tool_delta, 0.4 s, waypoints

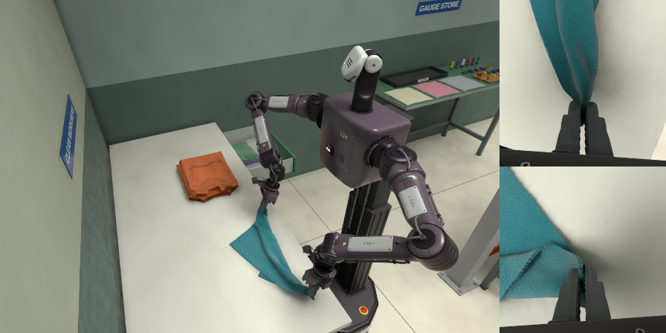R 27 1045 1059, -35 93 -15, -20 8 98, 5. L 201 1064 639, -19 98 -8, 87 21 46, 4. Base. Camera 1921, -2 60 80, 100 3 0

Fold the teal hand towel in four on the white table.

R519489464499499499499 L500500500500500500499
